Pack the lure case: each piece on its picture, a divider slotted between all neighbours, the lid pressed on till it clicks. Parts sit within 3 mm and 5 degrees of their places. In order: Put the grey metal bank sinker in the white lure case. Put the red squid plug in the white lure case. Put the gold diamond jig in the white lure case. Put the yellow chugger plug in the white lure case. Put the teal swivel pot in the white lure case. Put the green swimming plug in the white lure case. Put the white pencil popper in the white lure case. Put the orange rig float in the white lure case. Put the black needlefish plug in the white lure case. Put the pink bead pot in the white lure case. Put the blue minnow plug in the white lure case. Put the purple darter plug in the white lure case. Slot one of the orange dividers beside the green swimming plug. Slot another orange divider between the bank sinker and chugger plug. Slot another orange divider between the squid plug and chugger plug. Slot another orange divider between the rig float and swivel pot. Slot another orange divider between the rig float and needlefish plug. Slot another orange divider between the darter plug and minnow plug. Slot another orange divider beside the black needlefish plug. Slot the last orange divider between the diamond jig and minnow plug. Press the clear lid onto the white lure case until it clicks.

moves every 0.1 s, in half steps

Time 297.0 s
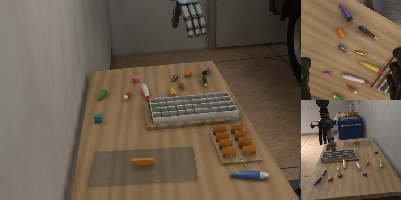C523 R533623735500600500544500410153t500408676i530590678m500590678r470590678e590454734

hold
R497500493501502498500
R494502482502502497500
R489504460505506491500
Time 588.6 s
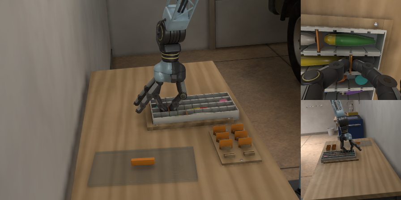C523 R507671640491600499401491494001t500487676i530609670m500511678r470614666e554511583

Rt500499500i500499500r500499501
Rt500496500i500501500m500503500r500501500
Rt500495500i500506496m500505500r500503497
Ri500510493r500507494
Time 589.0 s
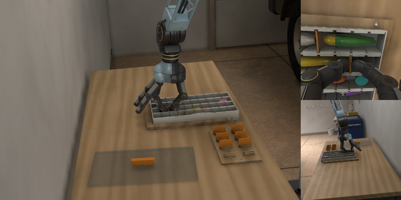C523 R507672640491600499401491494006t500484676i530611668m500513678r470614666e554511583

Ri500511491r500509493
Rr500507494
R500498500i500505496r500505496
R500486500i500505496
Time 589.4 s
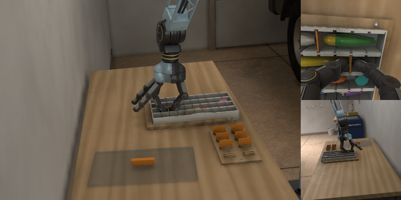C523 R507672640491600499401491494012t500481676i530618663m500516678r470623658e554511583

R501472498500498500500e510478495
R509454489500492500500i500504496e522460488
R522444476500484500500e531454479
R543456449500466500500i500502498e546456463
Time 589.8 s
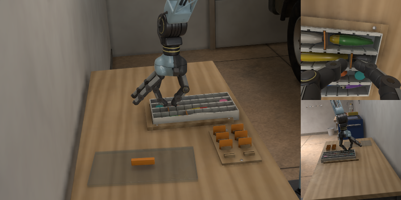C523 R509663637491600498401491489012t500481676i530623658m500516678r470625657e558504581

R563478424500448500500e562470444
R579496406501438498500e574488433
R584500401500434500500e582494428
R585500400500432500500e589496428
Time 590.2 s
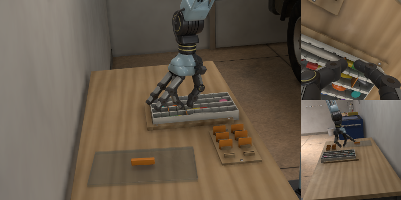C523 R524661619492600495414491450012t500481676i530625657m500516678r470625657e573500568

R585502400500430500500e594498431
R586502398500430500500e598498436
R584502397500432500500e602498441
R585500400500432500500e605498447
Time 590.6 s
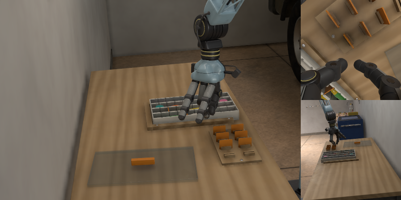C523 R542661598495600492449490415012t500481676i530625657m500516678r470625657e594499554

R582502400498432499500e605500452
R581506402498434499500e601502459
R575514408500438500500e591508467
R559530431500454500500e565522474
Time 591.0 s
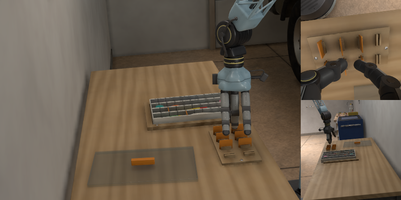C523 R559662578499600490494490401012t500481676i530625657m500516678r470625657e615500545

R536540456500470500500e538538481
R516540482498486499500e513538487
R504530493e500530493
R499520502
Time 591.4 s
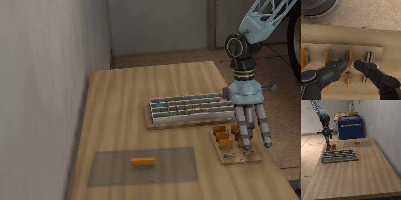C523 R564670572501600490508490401012t500481676i530625657m500516678r470625657e620507542

R499512502
R499506502500500500500
hold
hold
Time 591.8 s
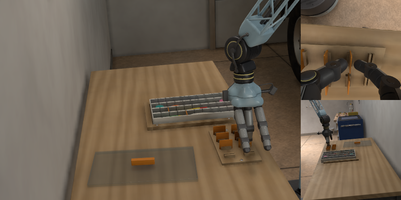C523 R564672572501600490508490401012t500481676i530625657m500516678r470625657e619508542

R500500500500504500500t500502500m500497500
R498500499500508500500t500506500m500494500
R498502499
R500502500t500506500m500494500
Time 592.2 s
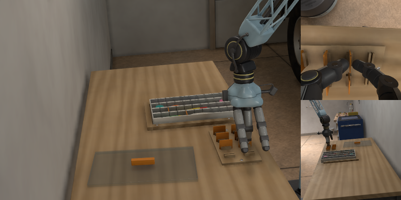C523 R563672572500600490504490401003t500485676i530625657m500512679r470625657e619508542

R502504501t500506500m500495500
Rt500502499i500499501m500496498
R500490500t500503498i500494505m500493496r500496503
R499472502i500493506r500494505
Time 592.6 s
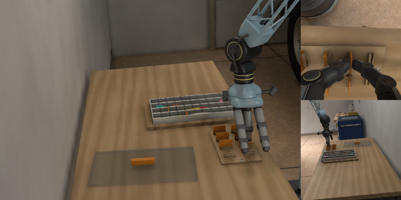C523 R564671572500600490505490401000t500488676i530623658m500510678r470623658e619508542

R496450510500506500500t500505498i500492506m500492497r500493506e506454509
R494438525500516500500i500492506r500492506
R484446556500536500500i500492506r500492506
R476464589500556500500i500492505r500496503e443466528
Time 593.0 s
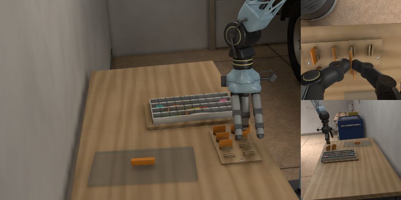C523 R562661577499599490492490401000t500488676i530613666m500509678r470614666e617497545

R469484615501572498500i500493505r500495503e424488528
R467494626501580498500e412500533
R466498627500582500500e398504543
R466500627500582500500i500498501r500496502e394504550
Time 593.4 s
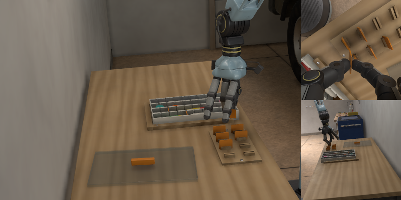C523 R555658602494599492441490420000t500488676i530607670m500509678r470609669e599496552

R466502627500580500500e392504558
R466506627501580498500e388506567
R467510623503578499500e391508574
R469514615502574501500e400512575
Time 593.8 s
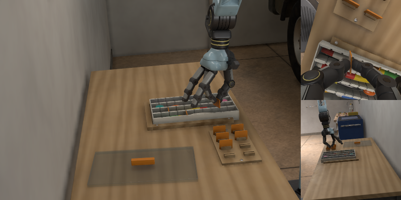C523 R548660628491600496407490465000t500488676i530606671m500509678r470606670e576497566

R477514587502556501500e425512562
R484510556500536500500e450508542
R491504525500516500500e477504521
R498502508e494502506
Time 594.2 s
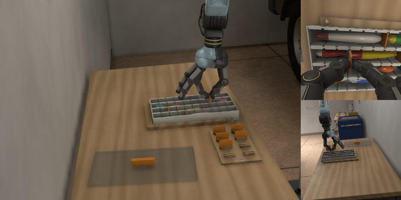C523 R545662642490600499401490494000t500488676i530606671m500509678r470606670e564499576

hold
hold
hold
hold
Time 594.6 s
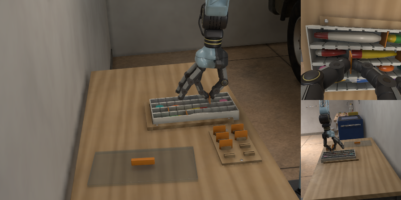C523 R545662642490600499401490494000t500488676i530606671m500509678r470606670e564499576

R500506500500502500500
R502512501
R502522501503502499500
R503528499
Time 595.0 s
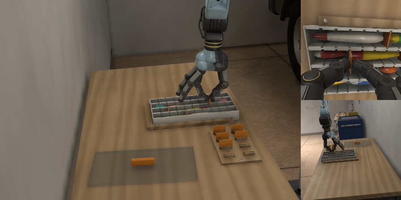C523 R545665642491600500401491495000t500488676i530606671m500509678r470606670e564501576

R501526498
R500518500t500503499m500494498
R499512502t500501500m500498500
R500508500t500499500m500501500
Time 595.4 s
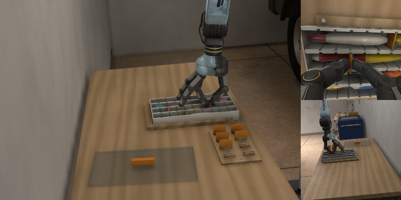C523 R545669642491600500401491495000t500487676i530606671m500510679r470606670e563506575

R500504500
R500502500m500501499
Rt500499500
Rt500496500m500503500
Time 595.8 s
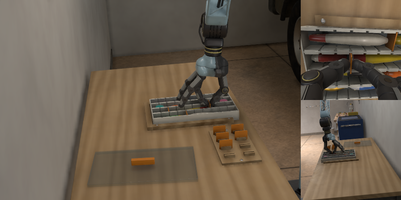C523 R545669642491600500401491495002t500486676i530606671m500511678r470606670e563507575

Rt500494500i500506496m500506500r500506496
Ri500512492m500505500r500512492
Rt500497500i500514490r500513491
Rt500499500i500512491r500511492
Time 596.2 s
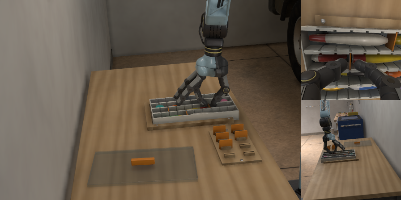C523 R545669642491600500401491495012t500481676i530618663m500516678r470617663e563506575

Ri500508494r500508494
R500488500i500505496e504494500
R501476498r500503497e508476498
R502462482500490500500i500501499r500501499e521462492
